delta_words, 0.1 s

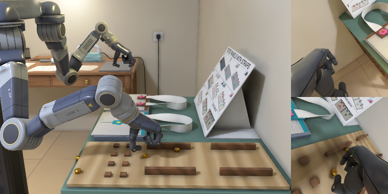R -5 435 832, 0 100 0, 88 0 47, 15, tips 17 26 106, 17 68 108, 6 44 74, -10 40 66, -21 39 59. L -118 345 1599, 0 100 0, -100 0 5, 30, tips 16 -16 107, 16 -78 108, 6 -44 74, -10 -40 66, -21 -39 60. Base. Camera 473, 0 30 95, 100 1 0

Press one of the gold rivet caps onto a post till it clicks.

R down 8 close 1t500500500i500500500m500500500r500500500l500500500 L right 0 open 1t500501500i500500500m500500499r500500500l500500500 B500500500
